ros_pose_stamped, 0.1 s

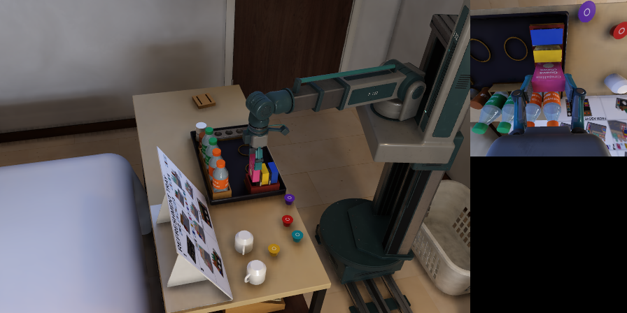R 592 302 142, 0 0 -100, -24 97 0, 54. Base. Camera 703 1532 1225, -3 -75 -66, -100 0 4
pose: {position: {x: 0.5916, y: 0.3024, z: 0.1424}, orientation: {x: -0.121, y: 0.993, z: 0.002, w: 0.000}}
gripper: {position: 0.0542}
base: {forward: 0.0000, left: 0.0000, turn_left: 0.000}

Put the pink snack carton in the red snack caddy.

pose: {position: {x: 0.5917, y: 0.3024, z: 0.1244}, orientation: {x: -0.121, y: 0.993, z: 0.002, w: 0.000}}
gripper: {position: 0.0520}
